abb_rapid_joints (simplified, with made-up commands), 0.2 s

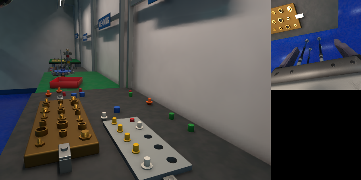R joints -37 119 55 111 49 108 90, 526 -177 314, 0 0 -100, 0 -100 0, 110. Torso joints 586. Base. Camera 623 -459 256, 43 87 -23, 90 -44 3
MoveAbsJ [-36.7,118.6,54.6,111.2,48.7,107.5,89.5], v10, fine, tool0;
g_MoveTo 110.0;
Set_torso [586.2];
Set_base [0.0,0.0,0.0];

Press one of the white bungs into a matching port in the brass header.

g_MoveTo 70.0;
